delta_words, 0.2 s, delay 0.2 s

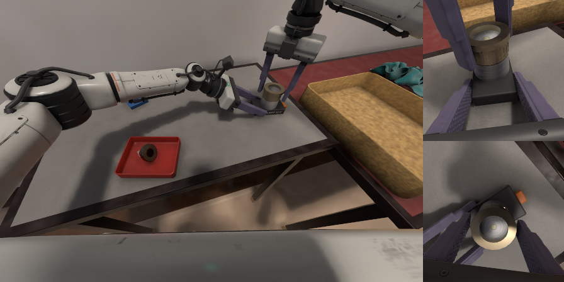R 206 287 412, 0 100 0, 81 0 -59, 74. L 175 344 410, 88 47 8, 9 0 -100, 65. Camera 361, 0 81 59, 100 0 0

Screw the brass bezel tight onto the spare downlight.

R right 0 tipaway 0 close 26 L right 0 tipaway 0 close 13
